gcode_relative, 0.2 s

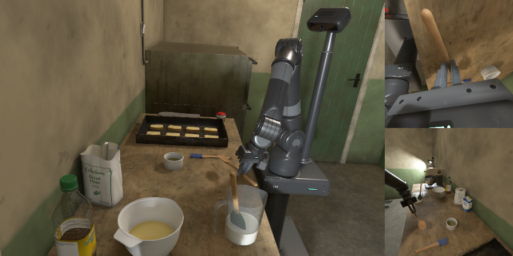R 348 -265 966, -27 -25 -93, 37 -92 14, 11. Camera 1284 -459 1499, -93 -1 -36, -3 100 5

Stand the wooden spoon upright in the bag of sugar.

G91 G1 X-0.7 Y-21.2 Z20.1 A-2.8 B-5.8 C-4.8 S0.0
